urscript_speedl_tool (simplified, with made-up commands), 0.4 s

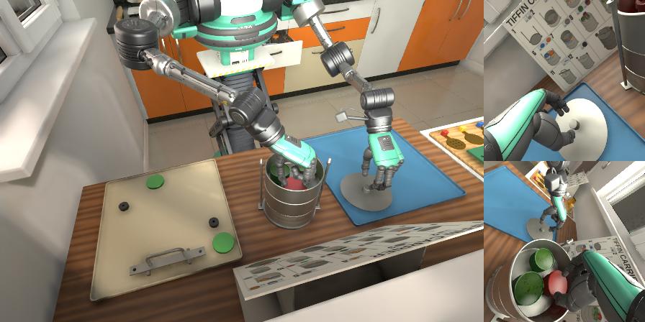R 107 468 396, 2 98 -21, 99 -4 -11, 20, tips 14 21 124, 15 68 125, 6 43 74, -10 40 66, -21 39 60. L 338 562 477, 0 100 -1, -18 1 98, 35, tips 15 -22 124, 23 -72 125, 7 -72 126, -10 -40 66, -21 -39 59. Base. Camera 624, -3 70 71, 100 5 0

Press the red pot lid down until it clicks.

right: speedl(in_tool([-0.001, 0.000, -0.010, 0.00, 0.00, 0.00]), a=5)
right: rq_move(209)
right: set_thumb([0.002, 0.006, 0.000])
right: set_index([-0.001, 0.005, 0.000])
right: set_middle([0.000, 0.000, 0.000])
right: set_ring([0.000, 0.000, 0.000])
right: set_little([0.000, 0.000, 0.000])
left: speedl(in_tool([0.000, 0.000, 0.000, 0.00, 0.00, 0.00]), a=5)
left: rq_move(161)
left: set_thumb([0.000, 0.000, 0.000])
left: set_index([0.000, 0.000, 0.000])
left: set_middle([0.000, 0.000, 0.000])
left: set_ring([0.000, 0.000, 0.000])
left: set_little([0.000, 0.000, 0.000])
set_base([0.000, 0.000, 0.000])
